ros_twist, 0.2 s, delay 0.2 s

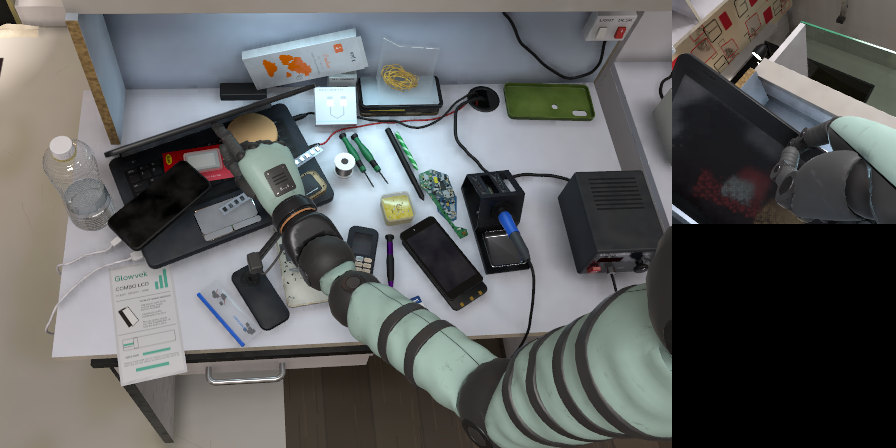R 471 305 131, 70 36 -62, 55 29 79, 0, tips 33 78 95, 26 105 123, 5 41 64, -11 37 59, -27 36 54. Base. Camera -125 262 1024, 47 -10 -88, -8 -99 7

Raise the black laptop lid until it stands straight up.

twist: {linear: {x: 0.121, y: 0.048, z: 0.054}, angular: {x: 0.01, y: -0.07, z: 0.00}}
gripper: {position: 0.000}
thumb: {thumb_x: 0.000, thumb_y: 0.000, thumb_z: 0.000}
index: {index_x: 0.000, index_y: 0.015, index_z: -0.008}
middle: {middle_x: 0.000, middle_y: 0.000, middle_z: 0.000}
ring: {ring_x: 0.000, ring_y: 0.000, ring_z: 0.000}
little: {little_x: 0.000, little_y: 0.000, little_z: 0.000}
cmd_vel: {linear: {x: 0.000, y: 0.000}, angular: {z: 0.00}}
